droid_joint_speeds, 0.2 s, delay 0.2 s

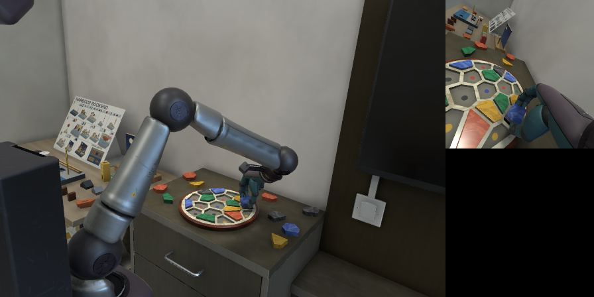R joints 21 32 -15 84 57 73 -104, 556 -137 45, 4 15 -99, 65 74 14, 36, tips 15 21 124, 23 71 125, 6 73 125, -10 43 56, -22 42 51. Torso joints 532. Base. Camera -351 -512 548, 84 44 -32, 48 -87 6

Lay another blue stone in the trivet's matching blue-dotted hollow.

[0.02, 0.02, 0.00, -0.02, 0.00, 0.01, -0.02, 0.78, 0.000, 0.000, 0.000, 0.000, 0.000, 0.000, 0.000, 0.000, 0.000, 0.000, 0.000, 0.000, 0.000, 0.000, 0.000, 0.000, 0.000, 0.000, 0.00]
